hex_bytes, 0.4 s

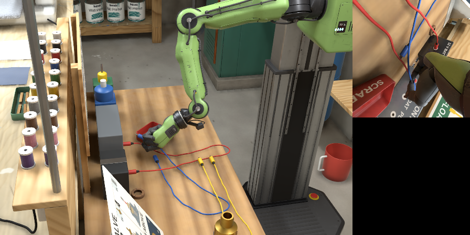R -92 892 1270, -81 38 44, -33 33 -88, 2, tips 18 35 107, 19 59 109, 7 45 63, -10 43 56. Base. Camera 949, 1 53 85, 100 -2 0

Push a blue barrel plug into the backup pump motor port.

7CA7F07EC800800800FFF800800800800800800800800800800800800800800800
